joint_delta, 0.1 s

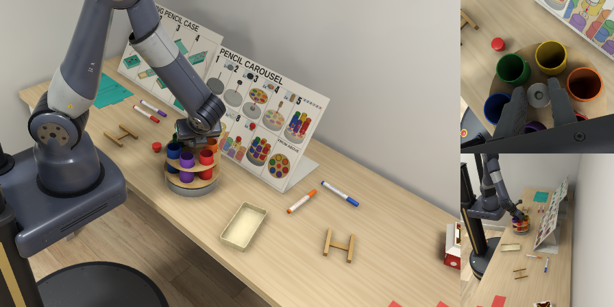R joints 44 31 114 44 55 -136, 366 -115 149, 29 51 -81, 87 -50 0, 27. Torso joints 538. Base. Camera -305 -831 907, 59 50 -63, 69 -72 7

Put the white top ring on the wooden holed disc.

R500517501509487485494
